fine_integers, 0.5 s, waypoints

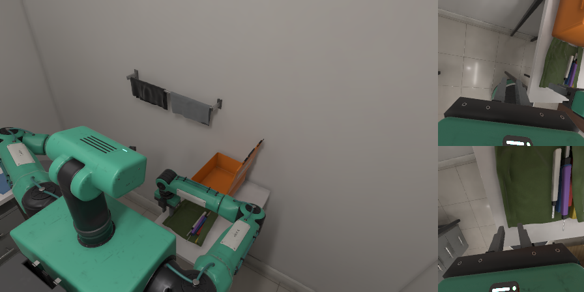R 451 120 77, 1 1 -100, 1 -100 -1, 29. L 460 312 140, 25 -20 -95, 0 -98 21, 20. Base. Camera -138 -368 1063, 72 33 -61, 49 -87 10
45066,11982,7684,-31331,-179,-125,2915,45989,31232,14000,29081,450,3759,2015,0,0,0

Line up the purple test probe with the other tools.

49327,-1388,9672,-31332,-171,-198,3215,46003,31168,14041,29088,448,3763,2015,0,0,3
